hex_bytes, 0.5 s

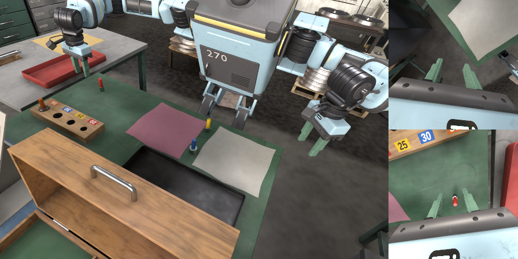R -417 505 845, 0 100 0, -87 0 49, 42. L 383 437 445, -1 100 0, -17 0 99, 50. Base. Camera 634, 7 68 73, 99 -11 0

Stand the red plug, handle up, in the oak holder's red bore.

4AC75A8E58008008009DB8008008008008008008BA800800800
